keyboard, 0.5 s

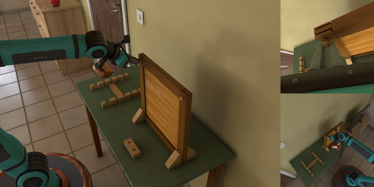R -54 532 953, 60 62 50, 45 26 -86, 14. Base. Camera 1585, -3 60 80, 100 5 0

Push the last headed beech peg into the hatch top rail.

> d8 w4 x14
